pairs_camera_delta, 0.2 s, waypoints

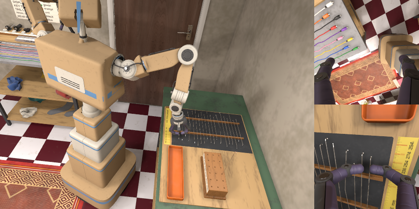R 137 177 1284, 15 75 64, -99 7 15, 10, tips 0 -13 130, 0 13 130. L -666 -510 1624, -9 73 68, 88 37 -29, 126, tips 0 75 146, 0 -74 147. Base. Camera 1030, 9 -73 -68

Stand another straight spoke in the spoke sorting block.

R: position x=-2 y=+0 z=+5 rotation rx=+1.2 ry=+0.3 rz=-0.1 grip=+1 thumb thumb_x=+0 thumb_y=+0 thumb_z=+0 index index_x=+0 index_y=+0 index_z=+0 | L: position x=+0 y=+0 z=+0 rotation rx=+0.1 ry=-0.1 rz=-0.1 | base forward=+0 left=+0 turn_left=+0.0
